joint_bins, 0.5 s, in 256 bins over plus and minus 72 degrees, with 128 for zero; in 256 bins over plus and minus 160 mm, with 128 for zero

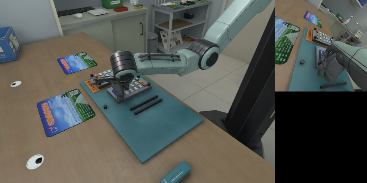R joints -23 41 64 -39 -113 96, 696 131 40, 1 0 -100, 8 -100 0, 1, tips 19 42 129, 24 69 131, 8 54 75, -14 52 67. Torso joints 531. Base. Camera 656 705 522, -6 -78 -62, -100 9 -2

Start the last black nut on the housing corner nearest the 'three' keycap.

128 125 138 126 132 111 17 129 125 128 128 132 128 128 127 134 129 126 134 128 128 128 128
